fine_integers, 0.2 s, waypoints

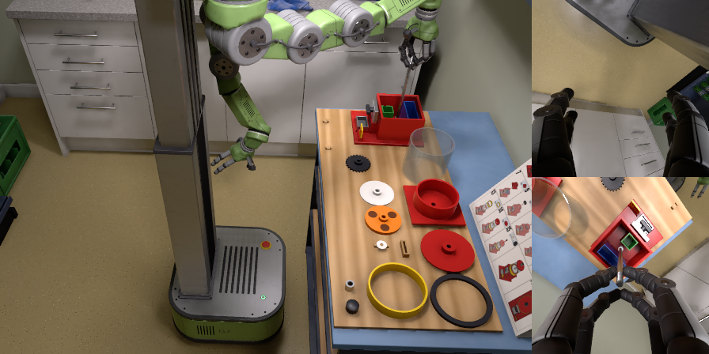R 588 185 1121, 0 -1 -100, -73 68 -1, 4, tips 18 -10 147, 18 10 146, -18 5 145, -18 -5 145. L -2 258 590, -44 24 -87, -80 -55 25, 126, tips 18 74 147, 18 -74 147, -18 -74 147, -18 74 147. Base. Camera 177 -1184 1939, -2 71 -70, 100 4 1
58824,18487,112051,12491,-28806,138,397,1844,-989,14680,1842,1007,14649,-1842,529,14480,-1842,-516,14486,-200,25797,59030,26356,-14915,-8093,12610,1842,7399,14658,1842,-7405,14655,-1842,-7406,14655,-1842,7406,14655,0,0,0

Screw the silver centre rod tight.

59234,17752,112052,4999,-31031,37,0,1859,691,13889,1842,-1330,13467,-1842,-1364,13469,-1842,1379,13474,-225,25798,59030,26353,-14912,-8105,12610,1842,7400,14657,1842,-7407,14654,-1842,-7407,14654,-1842,7408,14653,0,-4,0
